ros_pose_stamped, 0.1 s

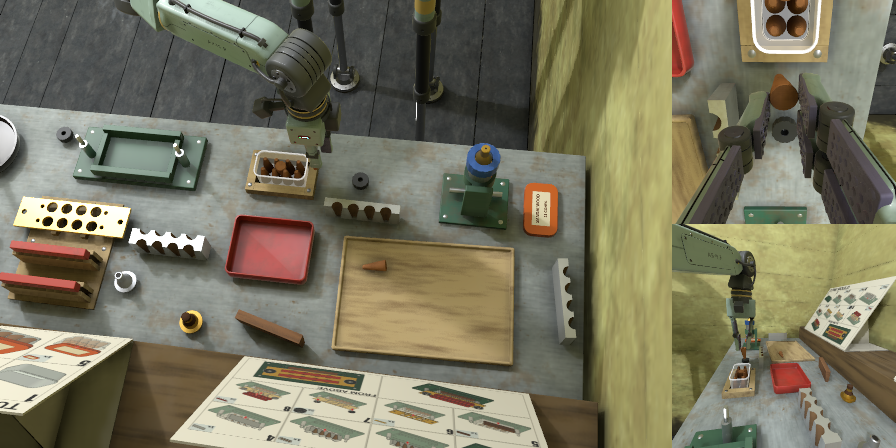R 598 32 106, 1 0 -100, -100 -6 0, 19. Camera 1135 264 1130, -37 -15 -92, -21 97 -8
pose: {position: {x: 0.5976, y: 0.0320, z: 0.1059}, orientation: {x: -0.729, y: 0.685, z: -0.003, w: 0.001}}
gripper: {position: 0.0188}

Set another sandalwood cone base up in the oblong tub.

pose: {position: {x: 0.5986, y: 0.0099, z: 0.1059}, orientation: {x: -0.729, y: 0.684, z: 0.019, w: -0.015}}
gripper: {position: 0.0178}
